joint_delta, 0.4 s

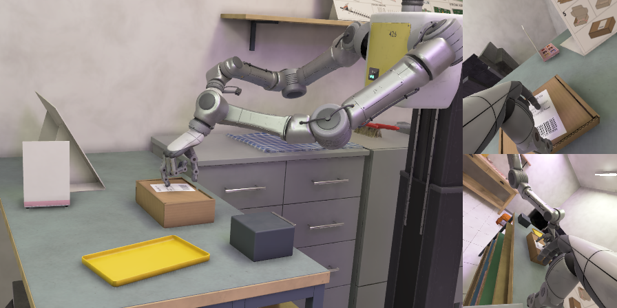R joints 15 58 -11 108 97 -61 -54, 582 -331 184, 24 23 -94, 28 92 29, 69, tips 12 8 134, 25 94 135, 6 94 135, -11 94 131. L joints 50 2 -38 59 9 -78 56, 756 5 89, -12 -2 -99, -98 -17 13, 43, tips 12 -10 134, 17 -90 135, 7 -47 80, -11 -44 71. Torso joints 861. Base. Camera 1092 1533 522, -30 -93 -22, -96 29 6

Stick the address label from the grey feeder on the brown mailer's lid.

R503499499498500499500500t500501500i500499500m500499499r500500500 L497498500498503497499508t501499500i499483499m500500500r500500499 B500500500
